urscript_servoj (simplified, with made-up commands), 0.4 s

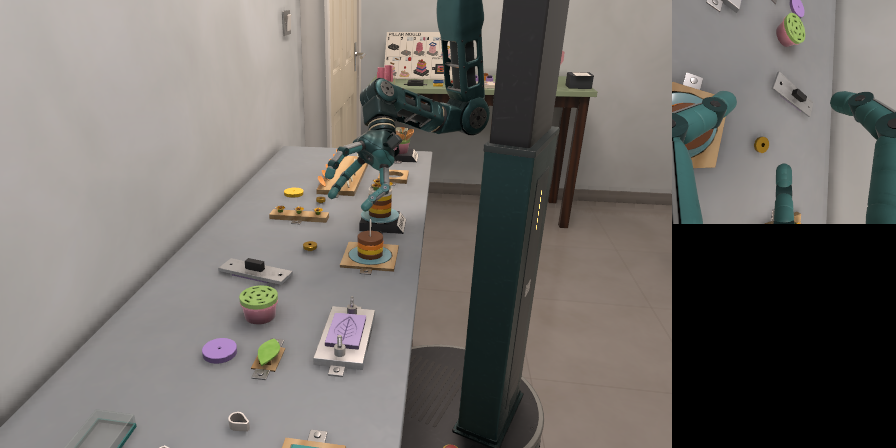R joints -58 -19 131 41 -92 37, 160 326 155, 22 77 -59, 91 5 40, 99, tips 0 -58 153, 49 28 153, -51 30 153. Torso joints 772. Base. Camera -411 1268 560, 49 -78 -40, -85 -53 -1
servoj([-1.0118, -0.3274, 2.2939, 0.7124, -1.6134, 0.6384])
rq_move(84)
set_thumb([0.000, -0.058, 0.153])
set_index([0.049, 0.028, 0.153])
set_middle([-0.051, 0.030, 0.153])
set_torso([0.772])
set_base([0.000, 0.000, 0.0000])

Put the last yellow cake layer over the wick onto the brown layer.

servoj([-0.9254, -0.2341, 2.2586, 0.5666, -1.4686, 0.9373])
rq_move(83)
set_thumb([0.000, -0.059, 0.153])
set_index([0.050, 0.029, 0.153])
set_middle([-0.051, 0.029, 0.153])
set_base([0.000, 0.000, 0.0003])
